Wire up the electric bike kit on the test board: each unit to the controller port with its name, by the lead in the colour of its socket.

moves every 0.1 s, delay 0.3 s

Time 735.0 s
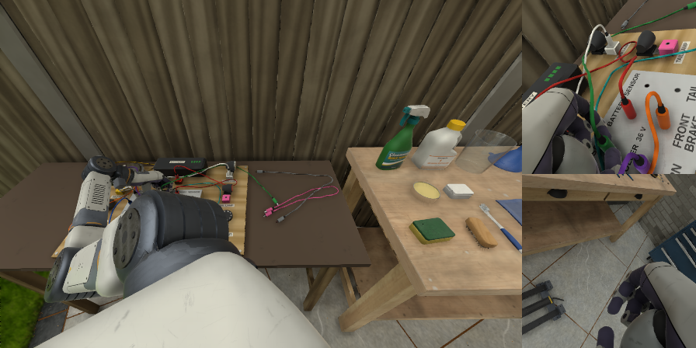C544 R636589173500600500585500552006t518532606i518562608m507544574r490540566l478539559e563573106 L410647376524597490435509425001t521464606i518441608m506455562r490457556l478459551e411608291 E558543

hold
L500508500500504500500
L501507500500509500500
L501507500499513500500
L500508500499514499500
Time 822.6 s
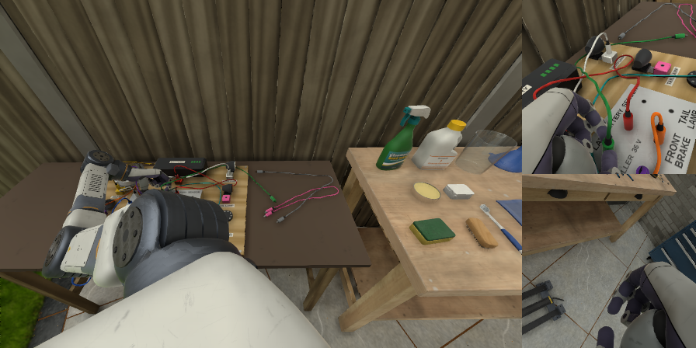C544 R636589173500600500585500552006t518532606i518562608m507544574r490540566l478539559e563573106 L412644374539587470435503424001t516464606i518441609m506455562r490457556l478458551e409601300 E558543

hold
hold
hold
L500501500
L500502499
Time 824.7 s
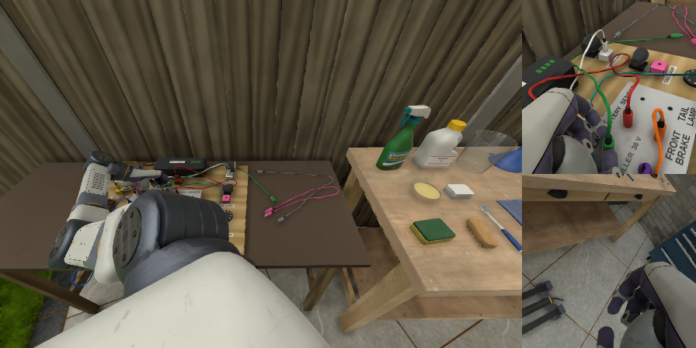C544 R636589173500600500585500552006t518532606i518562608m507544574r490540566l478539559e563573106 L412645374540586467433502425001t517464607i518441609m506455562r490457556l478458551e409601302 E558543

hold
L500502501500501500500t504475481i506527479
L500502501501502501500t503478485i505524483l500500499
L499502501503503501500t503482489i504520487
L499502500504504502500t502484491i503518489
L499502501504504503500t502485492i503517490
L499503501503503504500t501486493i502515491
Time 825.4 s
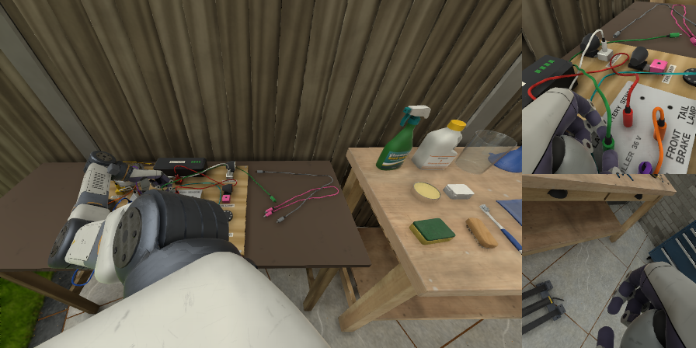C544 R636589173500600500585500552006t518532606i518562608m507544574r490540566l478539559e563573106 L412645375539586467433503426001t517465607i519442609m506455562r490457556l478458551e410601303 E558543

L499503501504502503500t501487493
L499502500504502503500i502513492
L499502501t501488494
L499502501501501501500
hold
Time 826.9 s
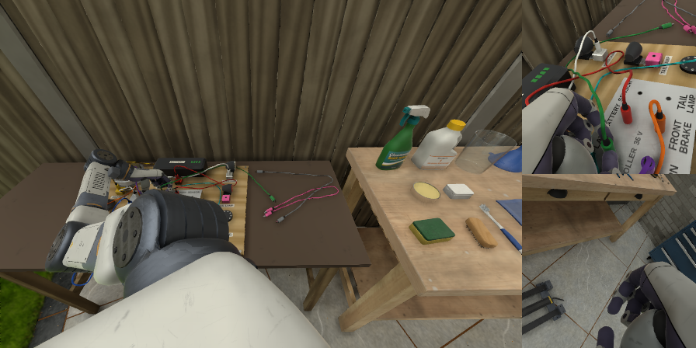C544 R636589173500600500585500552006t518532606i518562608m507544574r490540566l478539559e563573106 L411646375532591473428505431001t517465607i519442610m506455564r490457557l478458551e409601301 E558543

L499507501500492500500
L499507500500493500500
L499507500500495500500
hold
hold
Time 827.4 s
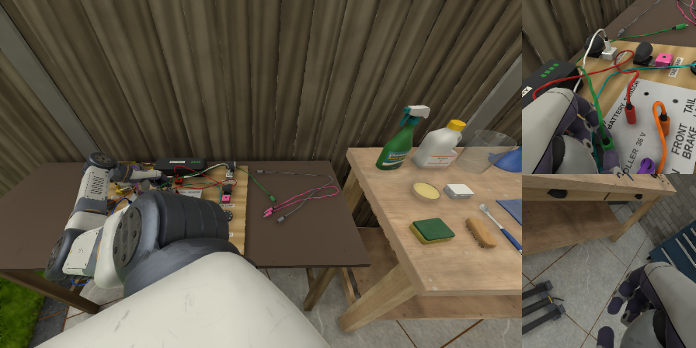C544 R636589173500600500585500552006t518532606i518562608m507544574r490540566l478539559e563573106 L411646376535591477434506425001t519465607i518442609m506455563r490457556l478458551e410603298 E558543

L499507501500498499500
L499508500500497499500
L499508500501495499500
L499509500501495500500
hold
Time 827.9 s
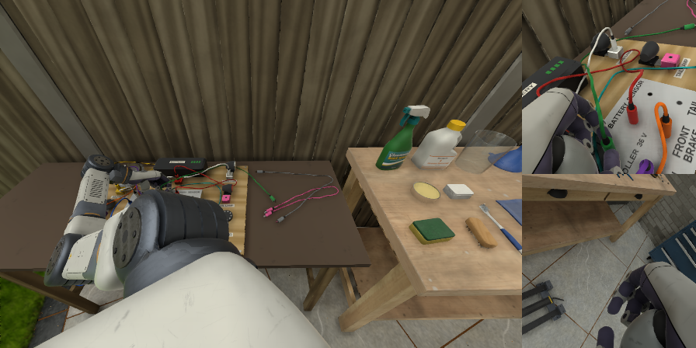C544 R636589173500600500585500552006t518532606i518562608m507544574r490540566l478539559e563573106 L411646376536591479438507422001t519465607i518442609m506455563r490457556l478458551e410604296 E558543

hold
hold
L500506500499499500500
L500504500498500500500
L500503501498503501500
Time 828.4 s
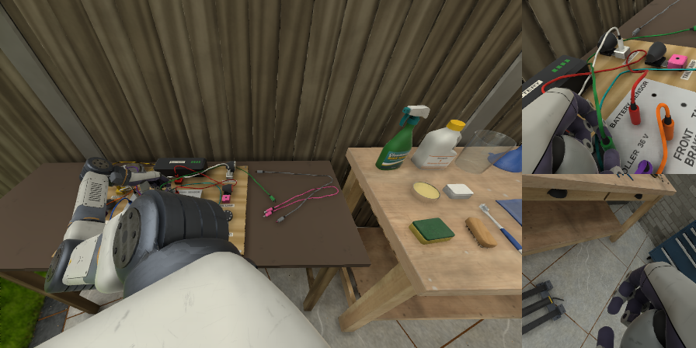C544 R636589173500600500585500552006t518532606i518562608m507544574r490540566l478539559e563573106 L410647376537591483442508419001t519465607i518442609m506455563r490457556l478458551e410606294 E558543

L500502501498507501500
L501502501499510501500
L501502501500511500500
L500502501500512500500
L500502501500512500500
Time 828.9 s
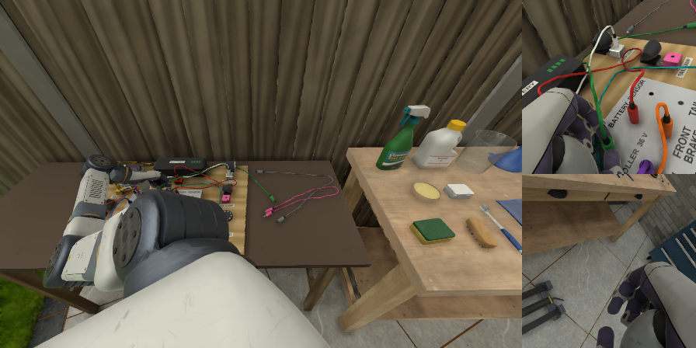C544 R636589173500600500585500552006t518532606i518562608m507544574r490540566l478539559e563573106 L411646375535591478437505422001t519464607i518442609m506455563r490457556l478458551e410604295 E558543

L500502501500509500500
hold
hold
hold
L500504500500500499500
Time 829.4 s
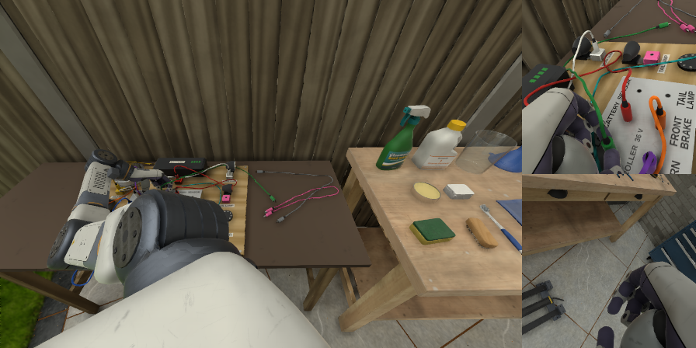C544 R636589173500600500585500552006t518532606i518562608m507544574r490540566l478539559e563573106 L411646375531591473425505434001t519464607i518442609m506455563r490457556l478458551e409601302 E558543

L500506500
L500507500501499499500
L499509500501498499500
L499509500501494499500
L499509500500491499500
L500509500500490499500
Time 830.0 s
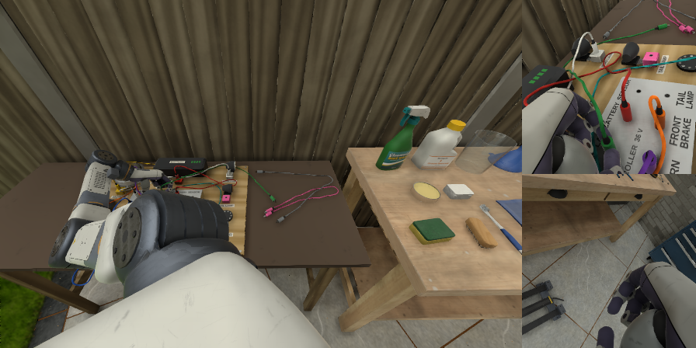C544 R636589173500600500585500552006t518532606i518562608m507544574r490540566l478539559e563573106 L411647376532591473425507434001t519464607i518442609m506455563r490457556l478458551e410601303 E558543

L500509500499490500500
L500509500499489500500
L500509500499489500500
L500508500499492500500
hold
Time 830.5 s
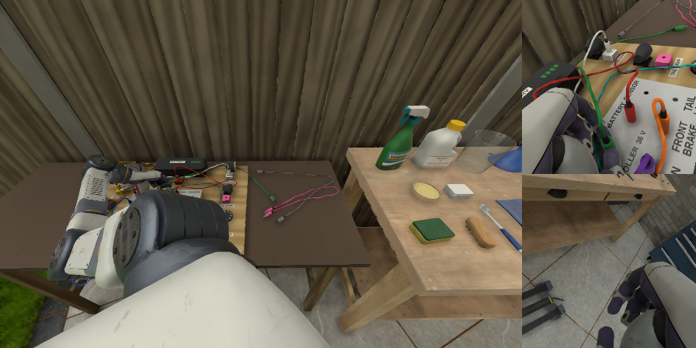C544 R636589173500600500585500552006t518532606i518562608m507544574r490540566l478539559e563573106 L411647376536591479434509425001t519464606i518441609m506455563r490457556l478458551e410604298 E558543

hold
hold
L500506500499500500500
L500504501498502501500
L500503501498507501500
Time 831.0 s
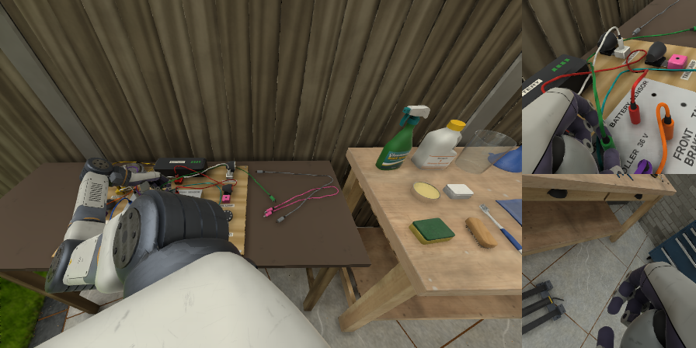C544 R636589173500600500585500552006t518532606i518562608m507544574r490540566l478539559e563573106 L410647376538591482442508419001t519464606i518441609m506455563r490457556l478458551e411606294 E558543

L501502501499513501500
L501502501500517501500
L501503501500517500500
L500505501500511499500
L499507500501505499500
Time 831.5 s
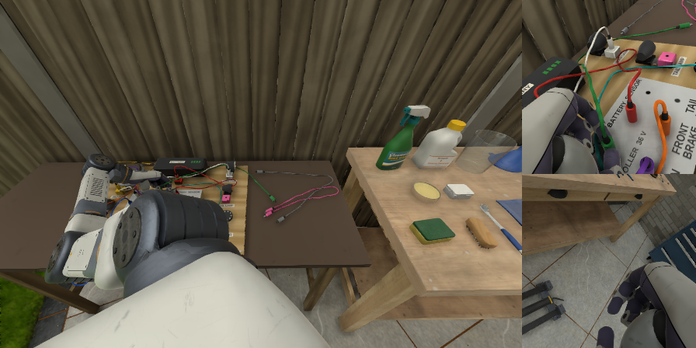C544 R636589173500600500585500552006t518532606i518562608m507544574r490540566l478539559e563573106 L411647375534591476433506426001t519464607i518441609m506455563r490457556l478458551e410604297 E558543

L499508500501500498500
L499509500501498498500
L499510500501495499500
L499509500500492500500
L500509499499489500500
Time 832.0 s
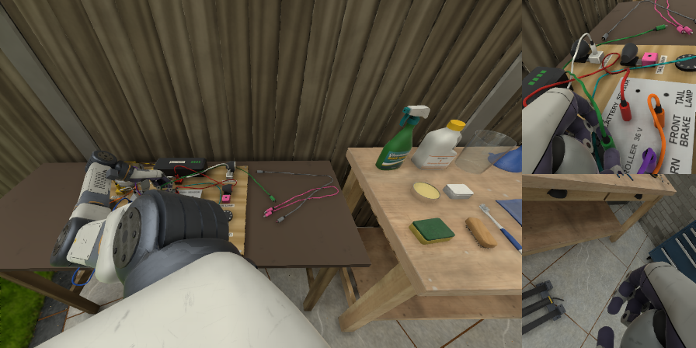C544 R636589173500600500585500552006t518532606i518562608m507544574r490540566l478539559e563573106 L410647376532591474425508435001t519464607i518441609m506455563r490457556l478458551e410601304 E558543

L500509499499488500500
L500509499499488500500
L500509499499489500500
L500509500499492500500
L500509500
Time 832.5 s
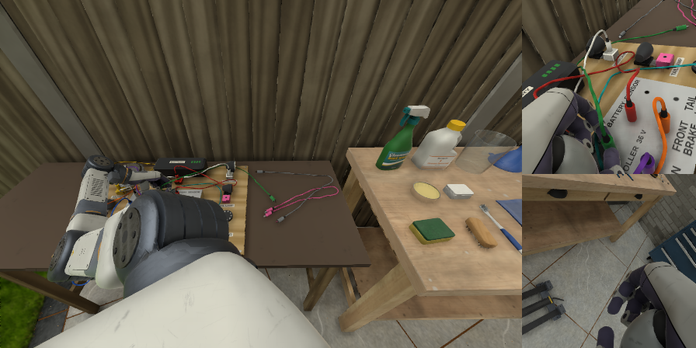C544 R636589173500600500585500552006t518532606i518562608m507544574r490540566l478539559e563573106 L410647376536591480435509425001t519464606i518441608m506455563r490457556l478458551e410604298 E558543

hold
hold
L501506500
L501504500498501501500
L501503501498505501500
L501503501499509501500
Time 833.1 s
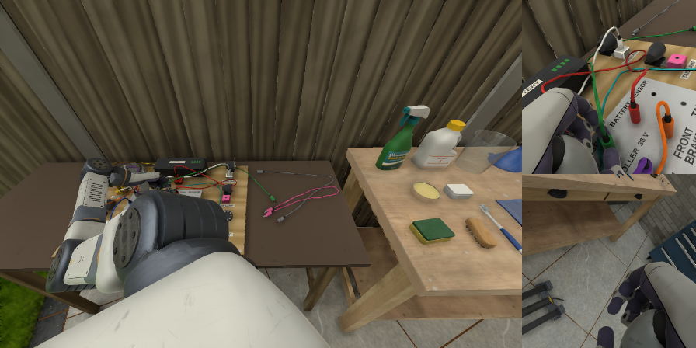C544 R636589173500600500585500552006t518532606i518562608m507544574r490540566l478539559e563573106 L410647376538591483442509419001t519464606i518441608m506455563r490457556l478458551e411606295 E558543

L501503501500512500500
L501503501500513500500
L501503501499513500500
L501503501499513500500
L501503501500513500500
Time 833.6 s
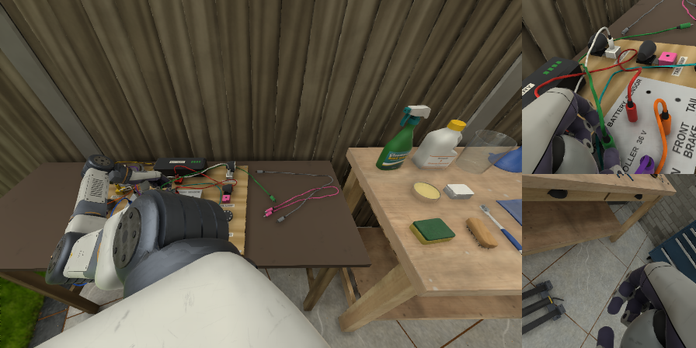C544 R636589173500600500585500552006t518532606i518562608m507544574r490540566l478539559e563573106 L411647375535591478434507425001t519464606i518441609m506455563r490457556l478458551e410604298 E558543

L501504501500512500500
L500505500500508499500
L500508500501504499500
L500509500501500499500
L500510500500498499500
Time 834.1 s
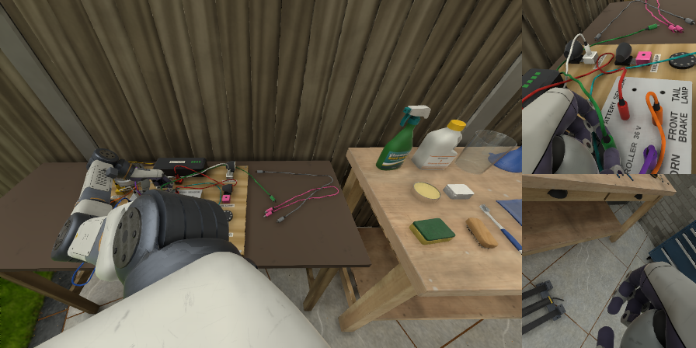C544 R636589173500600500585500552006t518532606i518562608m507544574r490540566l478539559e563573106 L411647375529591471420507441001t520464606i518441609m506455563r490457556l478458551e410600306 E558543

L499511500500494499500
L499511500499491499500
L500510499499489500500
L500508499499489500500
L500508498500488500500t503473480
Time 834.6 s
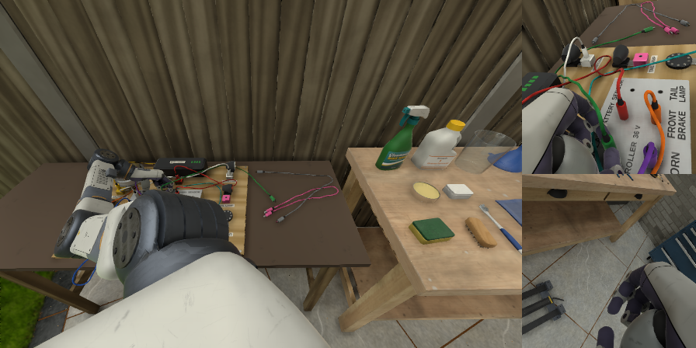C544 R636590173500600500585500552006t518532606i518562608m507544574r490540566l478539559e563573106 L410647376531591472420509441001t520464606i518441608m506455563r490457556l478458551e410600307 E558543

L501507499500488499500
L501507499499489499500
L501507499499491500500t502475482
L501507499499494500500
hold
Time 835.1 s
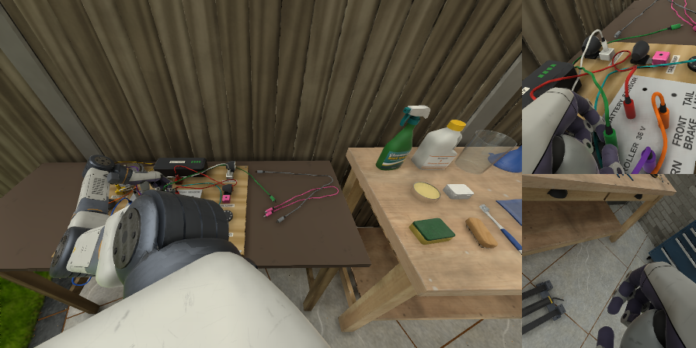C544 R636589173500600500585500552006t518532606i518562608m507544574r490540566l478539559e563573106 L410648376536591479432510427000t520461604i518439609m506455563r490457556l478458551e410604299 E558543

hold
hold
L501504500t503476483i508531476
L501501500t501482489i506526482m500500502r500501502l500500501
Lt499497498i502510493m500501507r500502506l500501503
L501501500t498508504i500498498m500501507r500502505l501502507
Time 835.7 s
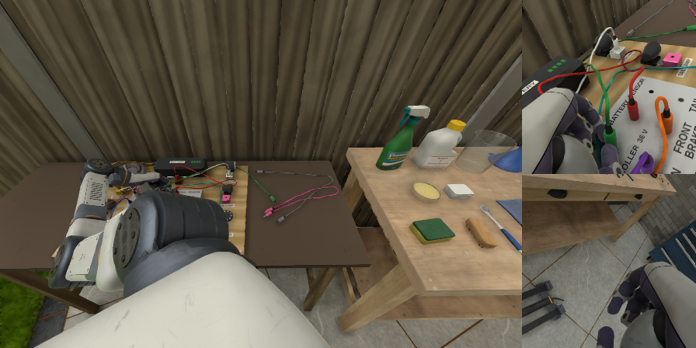C544 R636589173500600500585500552006t518532606i518562608m507544574r490540566l478539559e563573106 L410648376538591481439510422000t519461603i518439609m506455563r490457556l478458551e411606296 E558543

L501501500499499501500t498510504i499495498m500500506r500501507
L502501500499499502500t499510504i499493500m500500502r500501505l500501504
L501500500t500507500m500500502r500501503
Lt500504499i500499500m500500502r500500501l500500501
Lm500500503
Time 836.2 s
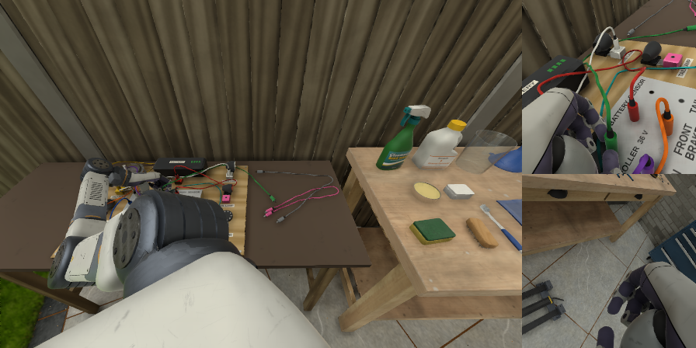C544 R636589173500600500585500552006t518532606i518562608m507544574r490540566l478539559e563573106 L411648375538591481439509421005t517467607i518438607m506456570r490459563l479461557e411605295 E558543

Li500501500
Lt500501500
L501499500500502501500t500500499
L502497500500505502500t500499499
L503496499501507503500t500499500
L503496499502507504500e495494500
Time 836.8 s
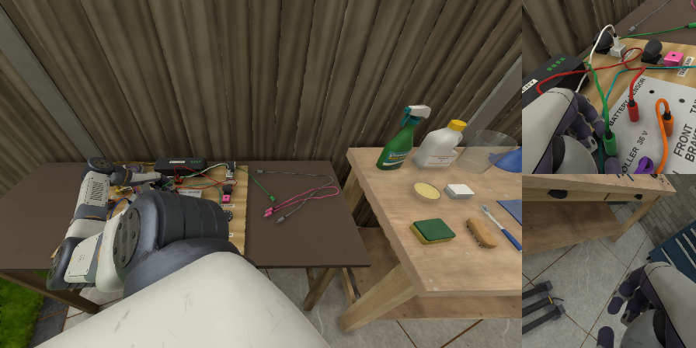C544 R636589173500600500585500552006t518532606i518562608m507544574r490540566l478539559e563573105 L411648375536591481439507421013t517473607i517435607m506456574r490460566l479461559e411605295 E558543

L502498499501505503500t500499500
Lt500499500
L500500500500501500500
L500500500
hold
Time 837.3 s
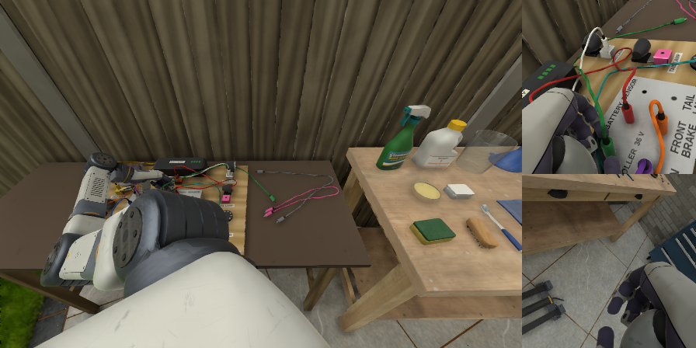C544 R636589173500600500585500552006t518532606i518562608m507544574r490540566l478539559e563573106 L412647375530593479432505427011t517472606i517435607m506456574r490460566l479461559e409603295 E558543

Lt500496500i500505500
hold
Lt500496500i500505500
Li500505500
Lt500498500i500505500
Lt500502500i500501500
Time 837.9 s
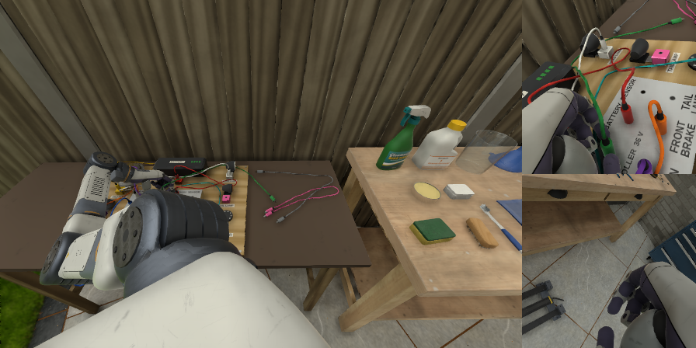C544 R636589173500600500585500552006t518532606i518562608m507544574r490540566l478539559e563573106 L412646375530593478431505428006t517468606i518438608m506456574r490460566l479461559e409603296 E558543

Lt501497499i501504498m500500499r500500499
Lt501493497i501508496m500500497r500500497l500500497
Lt501490496i502510495l501500497
Lm500500497r500500497
Lt501490495m500500497r500500497l501499498
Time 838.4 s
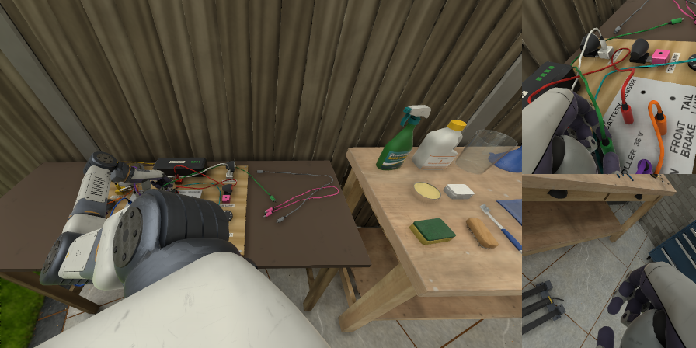C544 R636589173500600500585500552006t518532606i518562608m507544574r490540566l478539559e563573106 L412646375530593478431505428003t517467606i518442608m507456574r490460566l479461559e409603296 E558543

Li502510495m500500497l500500498
Lm500500497r500500497l500500498
L500501500500501500500m500500497l500500498
L499501500500502500500m500500497r500499497l500499498
L498501501500504500500
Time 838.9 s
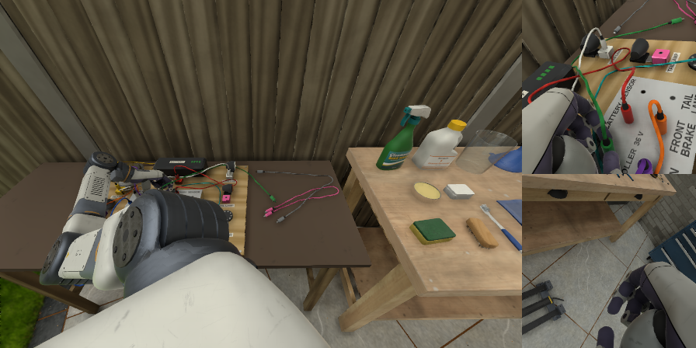C544 R636589173500600500585500552006t518532606i518562608m507544574r490540566l478539559e563573106 L412646375530593478431505428002t518466607i519443608m507456569r490460561l479460555e409603296 E558543

L498502501500505500500m500500497l500499498
L498502501500505500500m500499498r499499498
L498502501500504500500
L499502500500503500500
L499502500m500499499r500498499l500499500
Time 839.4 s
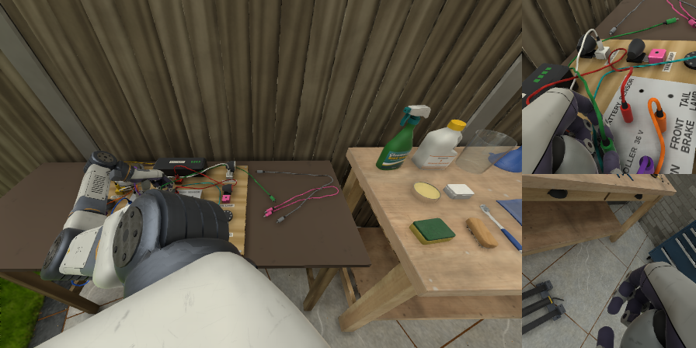C544 R636589173500600500585500552006t518532606i518562608m507544574r490540566l478539559e563573106 L411646375529593477428505431002t518466606i520443608m507456564r490459558l479459552e409602298 E558543

hold
hold
Lt502483490i502517489m500501501r500500501
L499503500t503474482i504524481m500501502l501501501
L499505500501500500500t504471478i505527477m500500501
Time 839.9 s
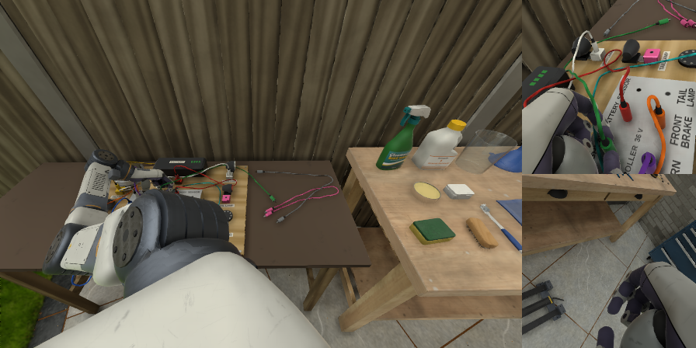C544 R636589173500600500585500552006t518532606i518562608m507544574r490540566l478539559e563573106 L411646375528593476425506434002t518466606i520443608m507455562r490457556l478458551e409601300 E558543

L499507500501500499500i506527477
L498508500501499499500t504471478m500500499r500500499l500499499
L498509500501497499500m500500499
L498509499501494499500t503471478
L499508499500491499500
